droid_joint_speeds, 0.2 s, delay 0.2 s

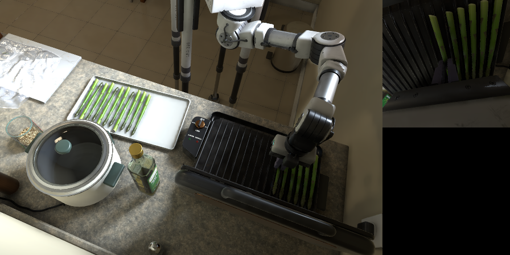R joints -44 109 83 85 72 95 -10, 797 -18 1016, 4 -3 -100, 55 83 -1, 9. Torso joints 576. Base. Camera 1008 -377 1756, -47 14 -87, 24 97 3

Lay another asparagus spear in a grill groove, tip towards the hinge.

[0.00, 0.00, 0.00, 0.00, 0.00, 0.00, 0.00, 0.93, 0.000, 0.000, 0.000, 0.00]
